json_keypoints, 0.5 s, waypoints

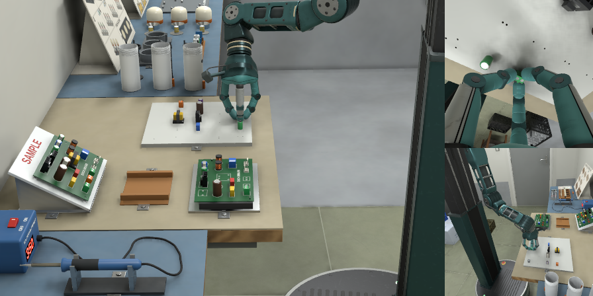R 364 -47 17, 0 0 -100, 15 -99 0, 10, tips 0 -13 151, 11 7 152, -12 7 152. Base. Camera 115 1656 749, 15 -89 -43, -99 -16 -2
{"arm": {"points": [364.0, -47.0, 137.4, 361.4, -32.4, 17.4, 365.7, -61.8, 17.4], "thumb": [0.0, -12.6, 151.3], "index": [11.5, 6.6, 152.5], "middle": [-11.9, 6.9, 152.1]}, "base": [0.0, 0.0, 0.000]}

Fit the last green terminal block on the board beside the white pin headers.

{"arm": {"points": [360.5, -28.6, 172.9, 358.5, -18.7, 52.9, 361.4, -38.5, 52.9], "thumb": [0.0, -3.1, 146.8], "index": [-2.6, -1.9, 144.3], "middle": [2.1, -0.6, 144.0]}}
